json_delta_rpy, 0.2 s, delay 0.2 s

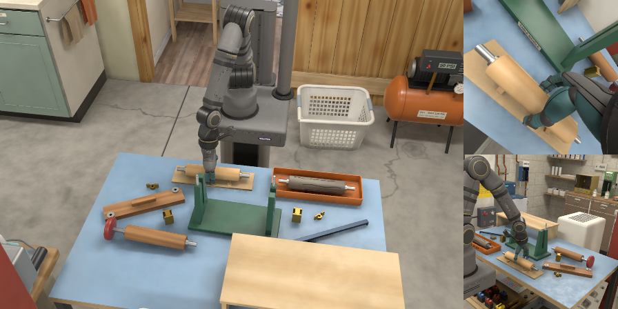R 369 -45 892, -34 0 -94, 94 1 -34, 54, tips 12 6 105, 20 72 105, 5 72 105. Base. Camera 1471 199 2024, -72 -12 -68, -16 99 0

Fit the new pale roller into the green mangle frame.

{"arm": {"grip": 0.50, "thumb": {"thumb_x": 0.1, "thumb_y": 2.0, "thumb_z": 0.0}, "index": {"index_x": 0.0, "index_y": -3.4, "index_z": 0.0}, "middle": {"middle_x": 0.0, "middle_y": -3.4, "middle_z": 0.1}}}
